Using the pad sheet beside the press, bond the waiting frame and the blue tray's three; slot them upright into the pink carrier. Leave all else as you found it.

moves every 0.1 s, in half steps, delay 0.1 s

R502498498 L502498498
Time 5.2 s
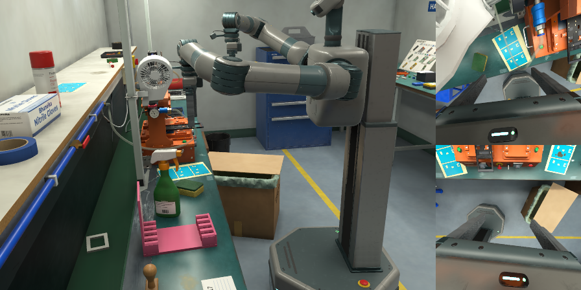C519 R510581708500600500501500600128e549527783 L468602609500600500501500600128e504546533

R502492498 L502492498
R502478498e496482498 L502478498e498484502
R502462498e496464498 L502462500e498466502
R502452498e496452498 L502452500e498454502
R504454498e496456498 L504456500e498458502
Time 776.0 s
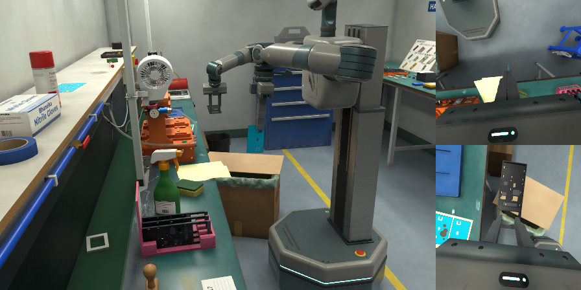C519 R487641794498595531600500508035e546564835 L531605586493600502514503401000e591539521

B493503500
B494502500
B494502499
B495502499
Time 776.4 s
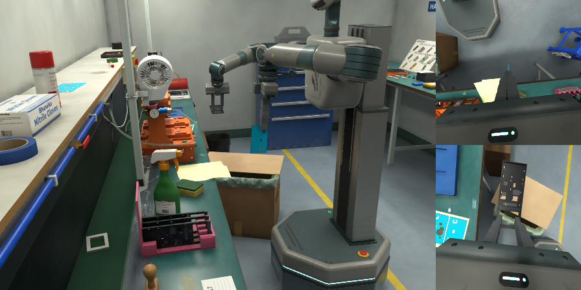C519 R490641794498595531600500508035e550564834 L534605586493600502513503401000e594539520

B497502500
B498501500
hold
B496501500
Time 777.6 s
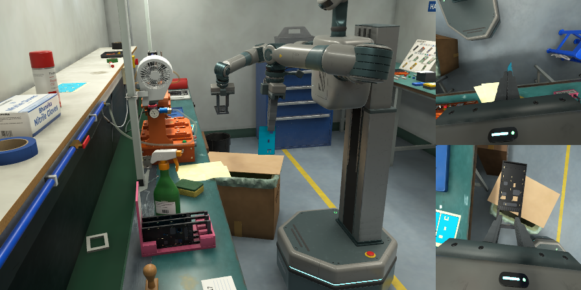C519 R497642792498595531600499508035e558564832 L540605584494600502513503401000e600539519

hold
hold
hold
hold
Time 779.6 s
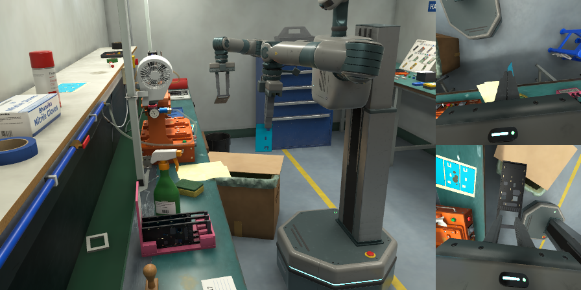C519 R499610757502599485599500511035e553557830 L537604591494600502513502401000e594536521

R502466434449500493500 L432480619500500498500e361446584
R502472436449500493500 L430480623500502498500e362450596
R502474438450500495500 L428480625500502498500e369456601
R502478438450500495500 L428480625500500498500e377462607
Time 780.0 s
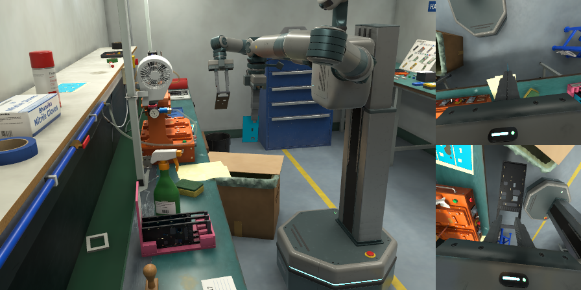C519 R499605746506591459599499511035e555558831 L525601609496600501513501401000e573527533

R500480438450500495500 L428480623500500498500e385466612
R500482436447500494500 L428480623500500498500e394472615
R498484434447500494500 L428480623500500498500e402478617
R497490430450500495500 L428480623500500498500e410484620
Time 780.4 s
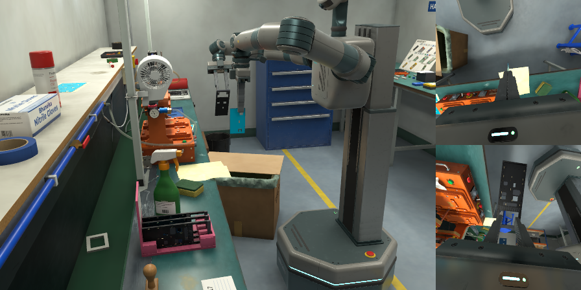C519 R498602736508576435599499512035e558562833 L514598629498600500513500401000e554521551

R495494426450500495500 L430480623e418488622
R491500422450500495500 L432480619502502498500e426492621
R488506419450500495500 L435480613e436496617
R488516415452500495500 L446484594
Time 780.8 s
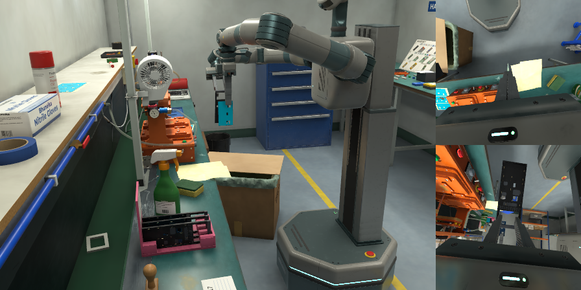C519 R497602724511555417599499512035e558568832 L502595649500600500513500401000e541518570

R486522411451500493500 L459488571500500500500
R486524407451500493500 L477492542
R486526407449502493500 L489494521
R486526407450502495500e476628435
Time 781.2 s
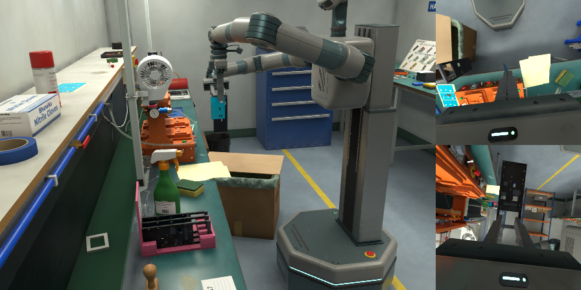C519 R495606710513530406599499513035e554579828 L496593660500600500512500401000e534518584

R486526409452502495500e485646425
R487524421456500495500e492646418
R490520437464500496500e499628424
R493512458476502498500
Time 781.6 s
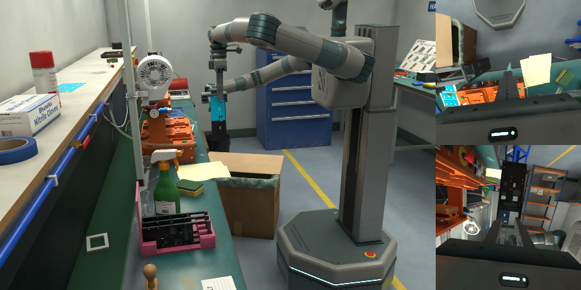C519 R492610697513504401599500513035e551599817 L495593661500600500512500401000e534518585

hold
hold
hold
hold
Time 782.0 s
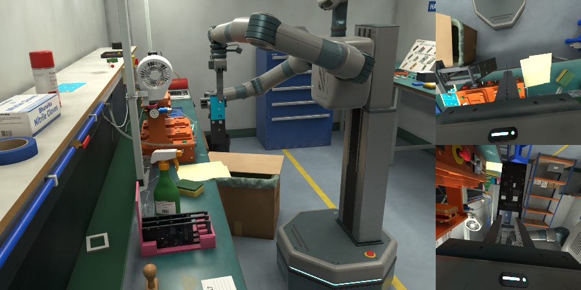C519 R491611693512496401599500512035e551610811 L495593661500600500512500401000e534518585

hold
hold
hold
L504498494
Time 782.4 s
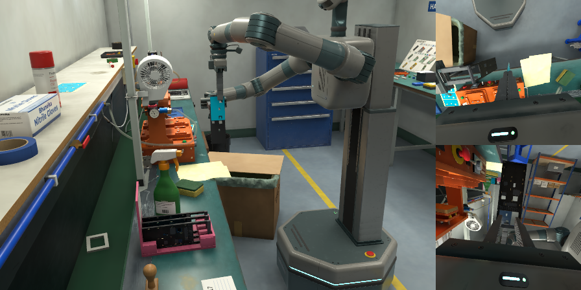C519 R491611693512496401599500512035e551610811 L495593661500600500512500401000e534518585

hold
L504498494
hold
hold
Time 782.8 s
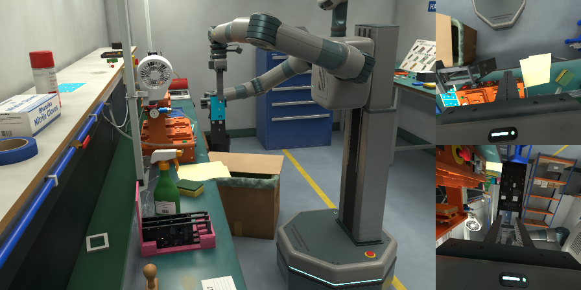C519 R491611693512497401599500512035e551610811 L495593660500600500512500401000e534518584

hold
hold
hold
hold
